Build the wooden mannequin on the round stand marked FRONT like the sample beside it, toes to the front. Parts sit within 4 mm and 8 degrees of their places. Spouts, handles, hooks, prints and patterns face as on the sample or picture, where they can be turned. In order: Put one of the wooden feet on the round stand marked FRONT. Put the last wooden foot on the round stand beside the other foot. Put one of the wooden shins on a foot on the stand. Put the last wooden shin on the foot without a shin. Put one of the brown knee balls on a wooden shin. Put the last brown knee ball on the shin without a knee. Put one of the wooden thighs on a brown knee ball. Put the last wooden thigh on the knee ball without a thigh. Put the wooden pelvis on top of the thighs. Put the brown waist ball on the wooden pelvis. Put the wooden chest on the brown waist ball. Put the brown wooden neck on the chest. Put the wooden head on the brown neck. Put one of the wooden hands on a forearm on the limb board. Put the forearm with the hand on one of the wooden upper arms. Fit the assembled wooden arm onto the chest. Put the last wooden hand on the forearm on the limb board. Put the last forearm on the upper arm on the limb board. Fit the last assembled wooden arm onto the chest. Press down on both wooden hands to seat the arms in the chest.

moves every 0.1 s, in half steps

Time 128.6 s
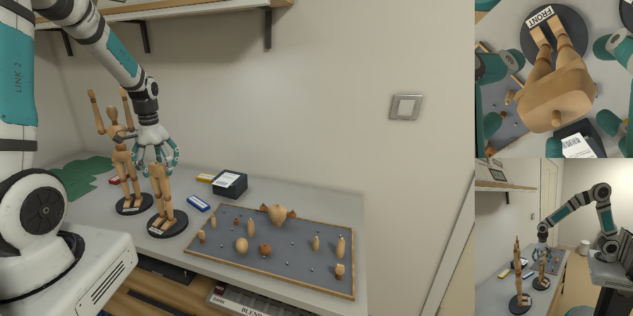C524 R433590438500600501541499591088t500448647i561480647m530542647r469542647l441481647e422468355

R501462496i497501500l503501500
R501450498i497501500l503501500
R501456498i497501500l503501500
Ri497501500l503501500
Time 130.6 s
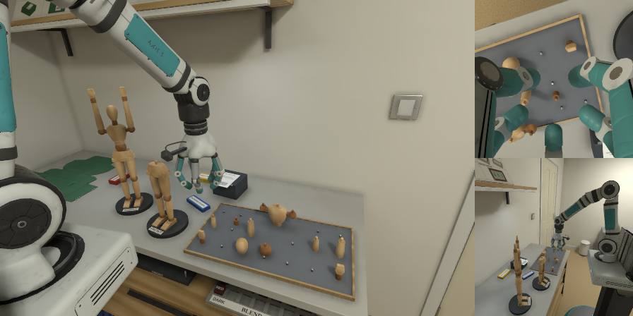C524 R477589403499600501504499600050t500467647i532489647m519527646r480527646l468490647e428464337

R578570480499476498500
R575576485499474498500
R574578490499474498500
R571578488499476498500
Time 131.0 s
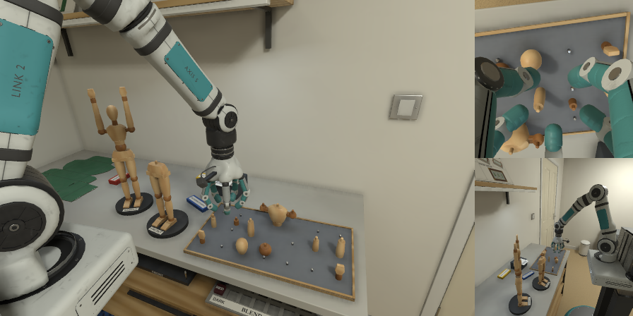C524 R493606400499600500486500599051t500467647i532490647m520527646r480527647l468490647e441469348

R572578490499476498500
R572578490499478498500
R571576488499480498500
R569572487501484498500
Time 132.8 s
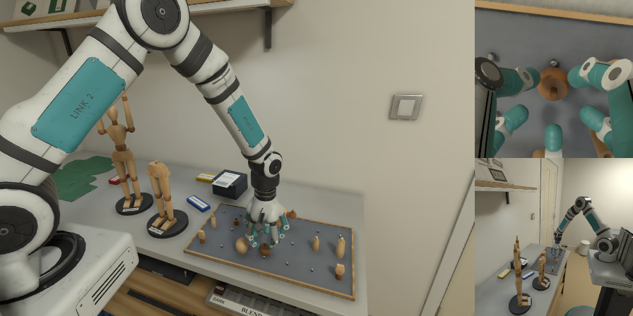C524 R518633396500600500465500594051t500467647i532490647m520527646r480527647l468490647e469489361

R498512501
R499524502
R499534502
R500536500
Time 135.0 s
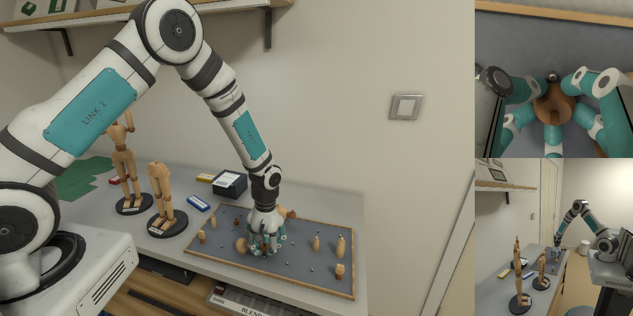C524 R518643397500600500465500594032t500477646i523493647m515520646r485520646l477492646e474495364

R498462499m490486491
R492434502t500512494i483506491
R483412507500502500500
R463406517
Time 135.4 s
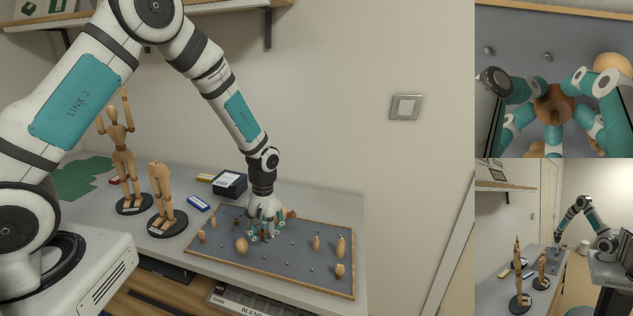C524 R516628398500600500466500594032t500477646i523493646m515520646r485520646l477492646e467487360

R443410526
R424422534500502500500
R415434538
R411442539499502502500
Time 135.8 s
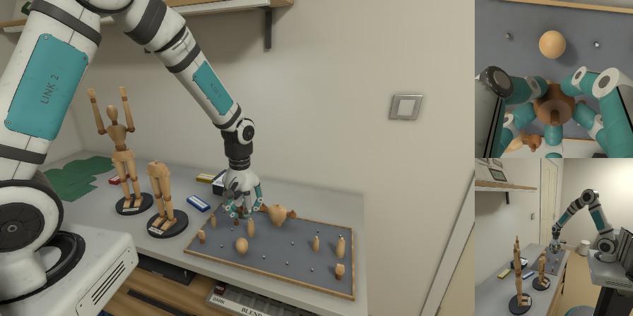C524 R500612406501600500467500594032t500477646i523493646m515520646r485520646l477492646e452476357

R412444541501504502500
R412444541
R411444539500502500500
R411442539501502502500
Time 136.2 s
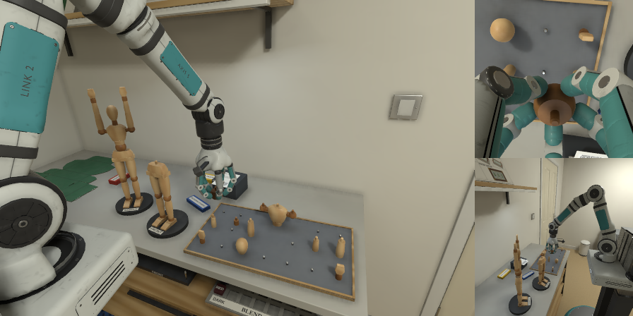C524 R481601415501600500469500595032t500477646i523493646m515520646r485520646l477492646e439470353

R412444541501504502500
R412444541
R412444541501502502500
R412444541501502502500
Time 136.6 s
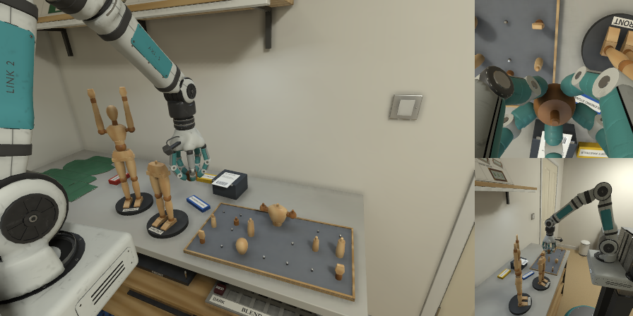C524 R461589424501600500471500596032t500477646i523493646m515520646r485520646l477492646e429466348

R412444541
R412442541501502502500
R414444541m491485491r510485491l517506491
R421448537501502502500
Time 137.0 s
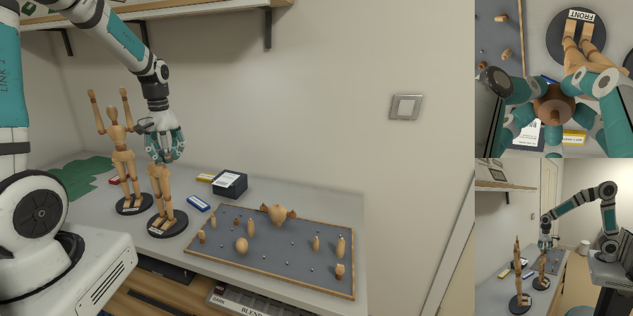C524 R442577433501600500472500596032t500477646i523493646m515520646r485520646l477492646e423465346

R430454532
R448466523501502502500
R467478515
R485488506
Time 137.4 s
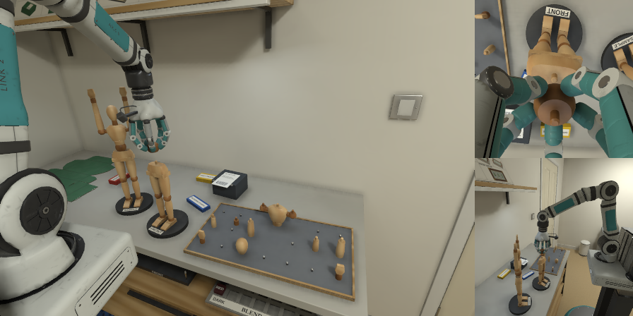C524 R432571438500600500473500596032t500477646i523493646m515520646r485520646l477493646e421465346

hold
hold
hold
hold
hold
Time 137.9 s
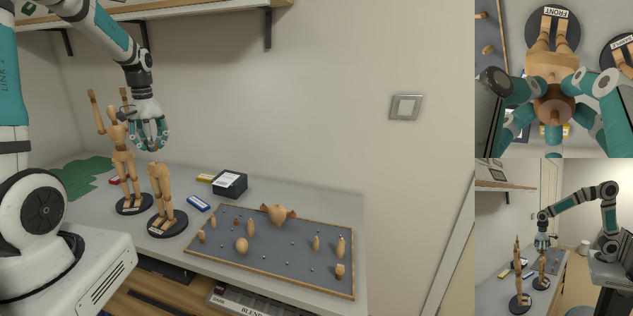C524 R432571438500600500473500596032t500477646i523493646m515520646r485520646l477493646e421465346

R505500495
hold
hold
hold
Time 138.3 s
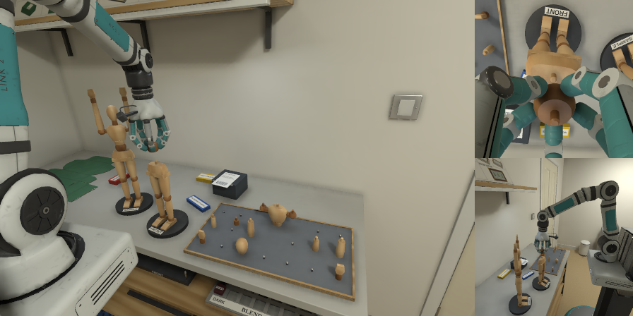C524 R432571438500600500473500596032t500477646i523493646m515520646r485520646l477493646e421465346

R503512497
R504528499
R504536499
R504534499
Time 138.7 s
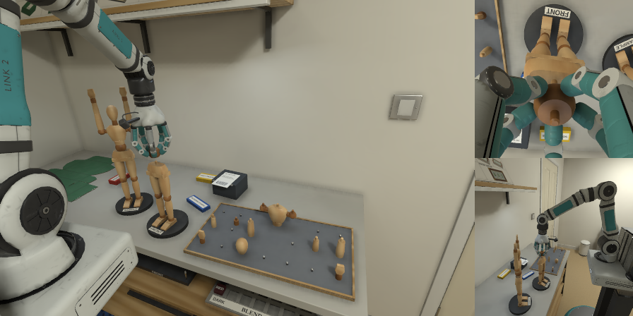C524 R433576438500600500473500596032t500477646i523493646m515520646r485520646l477493646e421466348

R501524498
R501514496
R501508496
R501508498
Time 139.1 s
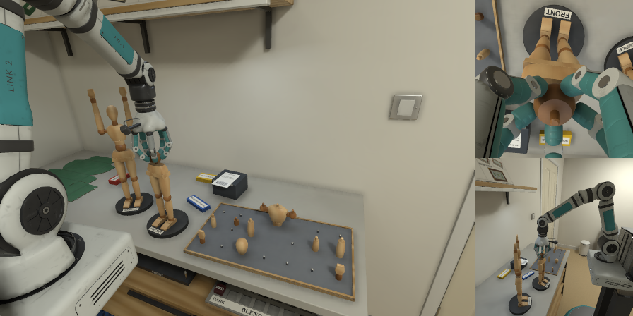C524 R433580438500600500473500596032t500477646i523493646m515520646r485520646l477493646e422466350

R501506498
R501508498
hold
R501508498i484507491r509485491l517505491
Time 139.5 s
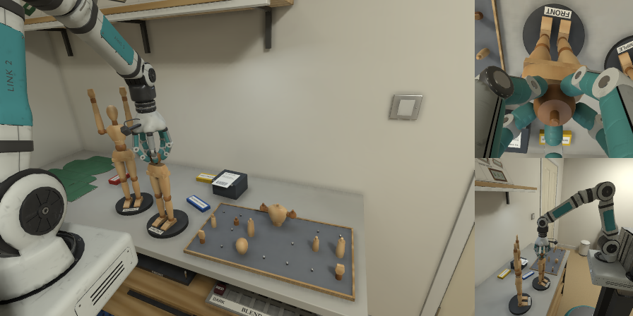C524 R433581438500600500473500596032t500477646i523493646m515520646r486519646l477492646e422466351

hold
hold
R501514496t500514493i481508490m490483490r510483490l519506490
R500520494
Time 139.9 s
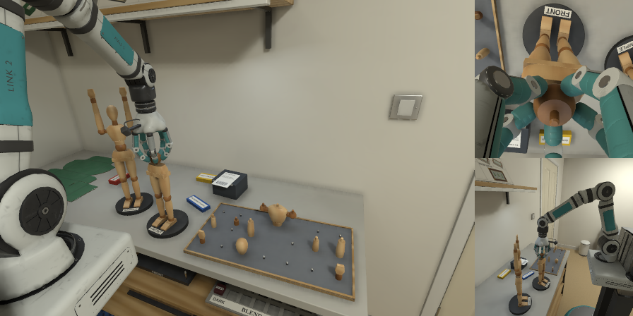C524 R433581438500600501473499596032t500477646i523493646m515520646r485519646l477492646e422466351

R500526494i481508489m490483489l520507489
R502528493
R502522493
Ri480506489m488484491r512484490
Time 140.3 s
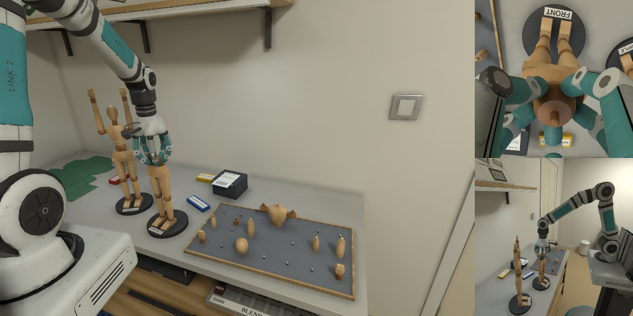C524 R433583437500600501473499596032t500477646i523493646m515520645r485519646l477492646e422467351

hold
hold
R501506496
R501496498
hold
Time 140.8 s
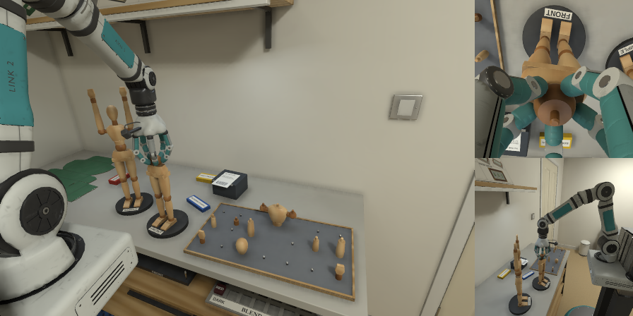C524 R433583437500600500473500596032t500477646i523493646m515520646r486520646l477493646e422467351

R501496498
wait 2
Rt500507497i489504495m494491495r506491495l511504495
Rt500501500i499500500m500499500r500499500l501500500
Rt500499500i501500500m500501500r500501500l499500500
R501498498m500501500
Rt500499499i500500499m500500499r500500499l500500499
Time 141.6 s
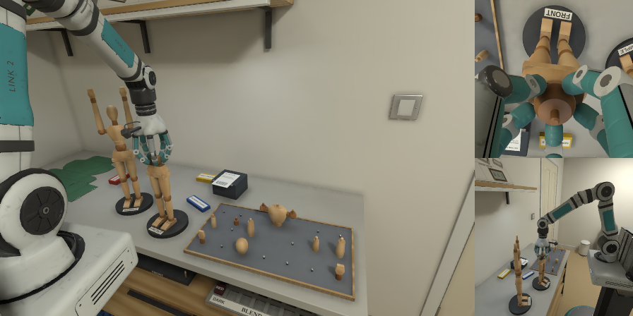C524 R433583437500600500473500596036t500475647i525492647m516522647r485521646l475492647e422466351

Ri501500499m501501499r499500499l499500499
Rt500495500i504498500m503504500r497504500l495498500
Rt500494500i506498500m504505500r496505500l494498500
Rm503503500
Ri503499500m501501500r499502500l498499500
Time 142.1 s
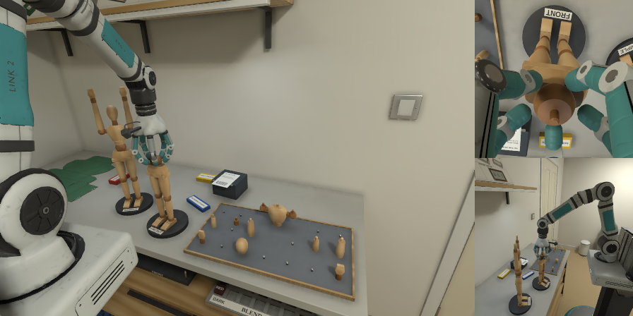C524 R433583437500600500473500596047t500469646i529490646m519526646r481525646l470490646e422467351

hold
hold
R505480496t500495500i504499500m502503500r498503500l496499500
R512464497t500492500i507498500m504506500r495506500l493498500
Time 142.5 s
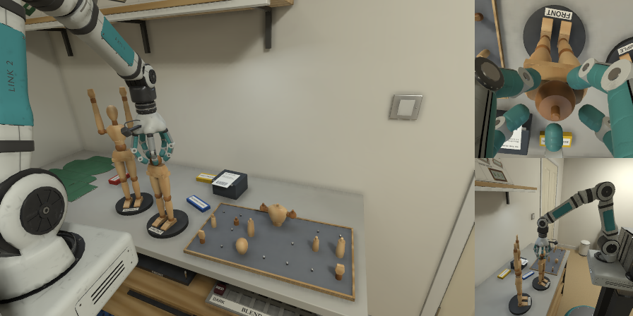C524 R433582437500600500473500596049t500468646i531490646m519526646r481526646l469490646e422466350

R534460495500502500500t500489500i510497500m506509500r494509500l490497500
R560468492500506500500t500489500i511496500m507510500r493510500l488496500
R586482488500512500500t500491500i510497500m506508500r494508500l490497500
R601498489500516500500
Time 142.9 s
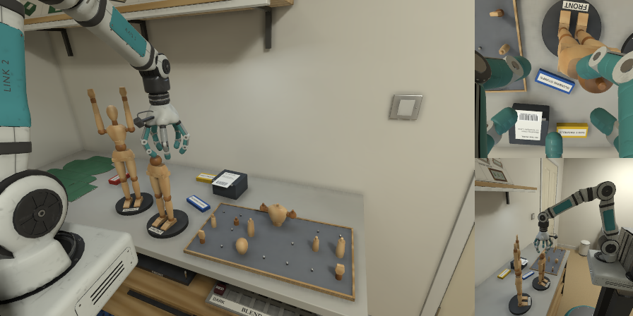C524 R444575436500600500478500597074t500455646i542486646m526536646r474536646l458486647e424466348

R604516487500518500500
R603528488500520500500
R599538489499522498500
R595546490499524498500
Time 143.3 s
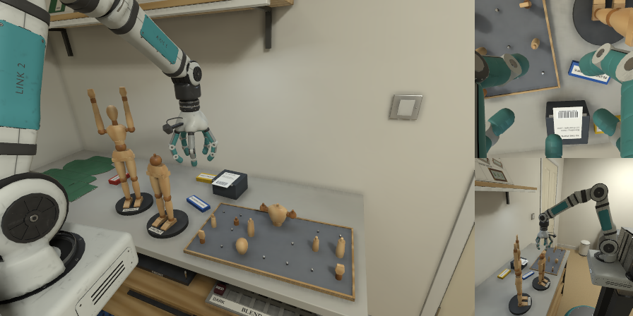C524 R469582434499600500494500600079t500453646i546485646m528538646r472539646l455485647e431468353

R592552487499524498500
R590554489501524498500
R588554488502526499500
R589554490502526499500
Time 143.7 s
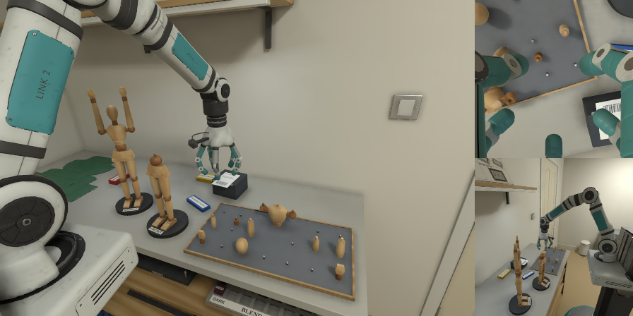C524 R488594433499600500513500599079t500452646i546485646m528538646r472539646l455485647e441473360

R590556489499524498500
R590556489499524498500
R589554490499524498500
R589554490501522498500
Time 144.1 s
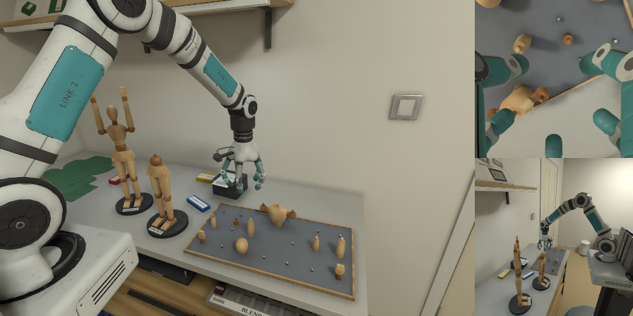C524 R507606431499600500530501595079t500452646i546485646m528538646r472539646l455485647e453482367

R589554490501520498500
R586554488500520500500
R580550490500516500500
R572546490501512498500
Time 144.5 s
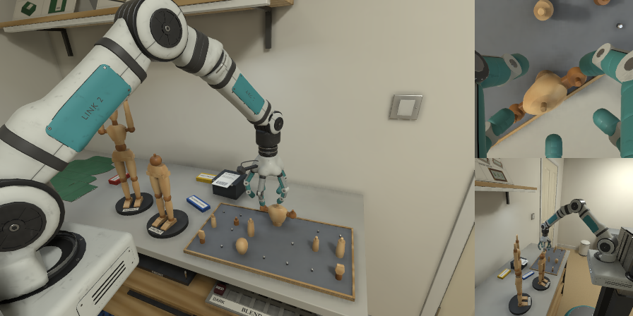C524 R525618429499600500542501591079t500452646i546485646m528539646r472539646l455485647e466493371

R554532493501506498500
R534520495
R516508498
hold
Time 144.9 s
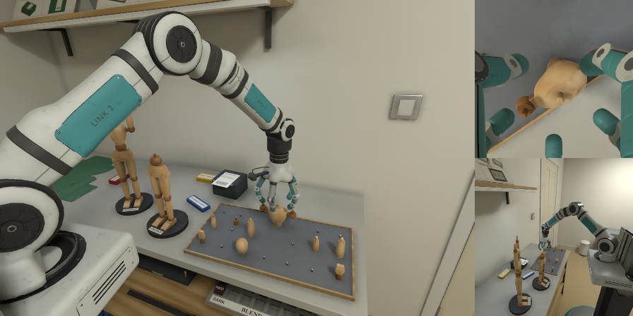C524 R532622429500600500544500590079t500452646i546485646m528539646r472539646l455485647e471499372

hold
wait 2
R498498499
R496498499
R494496500
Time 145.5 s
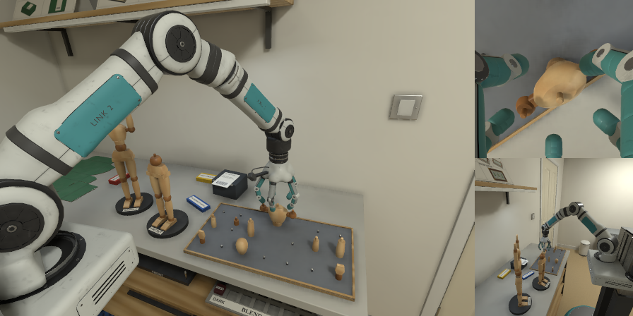C524 R532622429500600500544500590079t500452646i546485646m528539646r472539646l455485647e471499373

hold
R498498499
hold
R499500498
R499510498
R498526499
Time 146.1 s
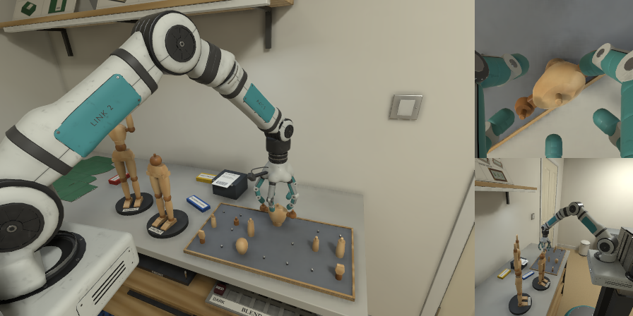C524 R532623429500600500544500590079t500452646i546485646m528539646r472539646l455485647e471499373

R498538499
R500542500
R499536498
R499524498
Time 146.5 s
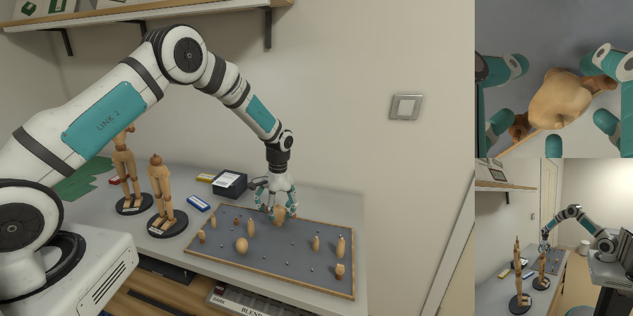C524 R531631429500600500544500590079t500452646i546485646m528539646r472539646l455485647e473504375

R498512499
hold
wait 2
Rt500502500i497501500m498498500r502498500l503501500
Rt500504500i496501500m497497500r503497500l505502500
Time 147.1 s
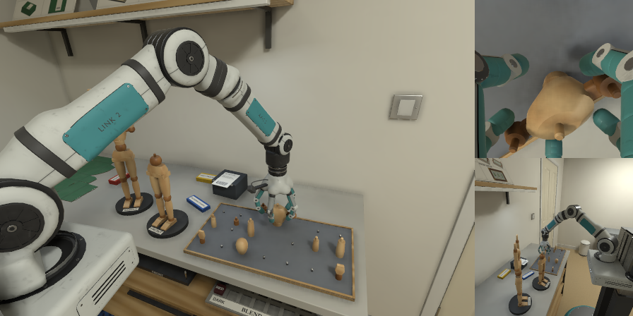C524 R531633429500600500544500590079t500453646i546485646m528538646r472539646l455485647e474505375

Ri495501500m497496500r503496500
R499498498t500504500i496501500m498496500l505502500
Rt500504500i496501500m498496500r502496500l505501500
Rt500504500i496502500m498497500r502497500l505501500
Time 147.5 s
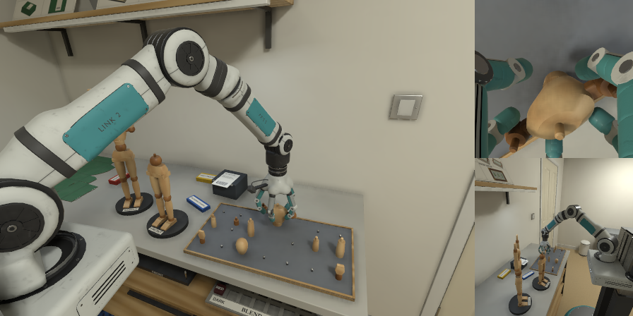C524 R531633429500600500544500590070t500457646i541487646m525534646r475535646l460487647e474505375

Rt500504500i496502500m497497500r502497500l505501500
Rt500504500i496501500m497497500r503497500l505502500
Rt500504500i496501500m497497500r503497500l504502500
Rt500504500i496501500m498497500r502497500l504502500
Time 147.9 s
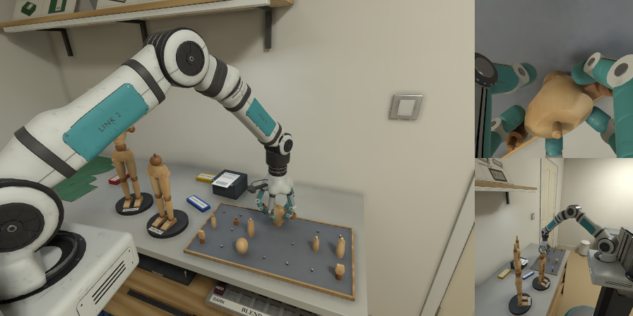C524 R531633429500600500544500590061t500462646i537488646m523531646r477532646l465489647e474505375

Rt500504500i496501500m501501500r499501500l500501500
Rt500504500i496501500l499500500
Rt500504500i501500500
Rt500504500i501500500
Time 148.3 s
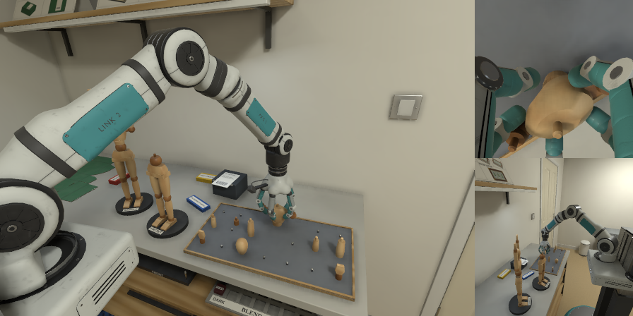C524 R531633429500600500544500590059t500468646i533489646m523532646r477533646l466489647e474505375

Rt500504500
Rt500504500
Rt500504500
Rt500504500
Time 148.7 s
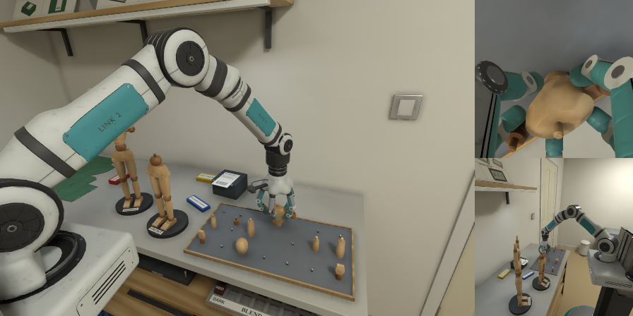C524 R531633429500600500544500590056t500472646i534489647m523532646r477533646l466489647e474505375

Rt500504500
Rt500504500
Rt500504500
Rt500504500
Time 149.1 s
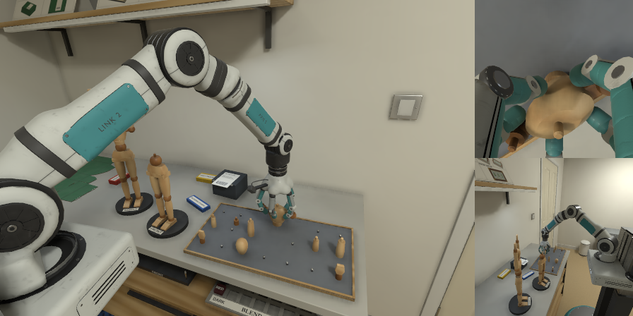C524 R531633429500600500544500590052t500477646i534489647m523532646r477533646l466489647e474505375

Rt500504500
Rt500504500
Rt500504500
Rt500502498i494502498m497495498r503495498l506502498
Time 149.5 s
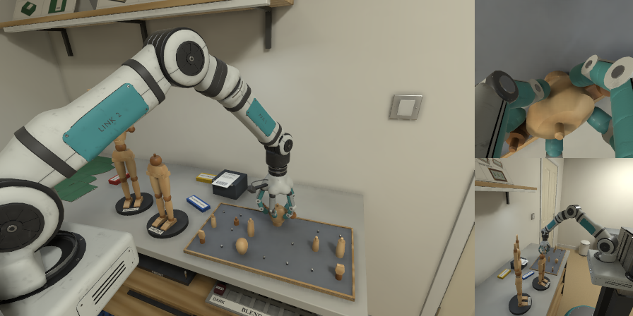C524 R531633429500600500544500590051t500481647i534489647m523533646r476533646l466489647e474505375

Rt500506496i487504495m492489496r508488496l513504495
Rt500511493i482506492m488483493r512483493l519506492
R498490499i486505494m489485494r511485494l515506494
R494476500i490506496m489485494l512507495
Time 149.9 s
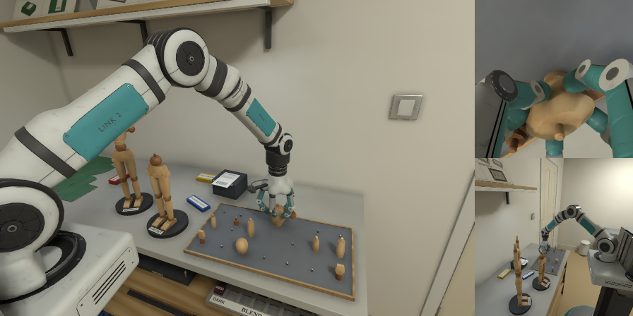C524 R531633429500600500544500590047t500482645i526489644m522531646r478532646l473489644e474505375

R481458499r510484494l509508496
R459444501i492507497
R437434503m489484493l509508496
R421432506500502500500
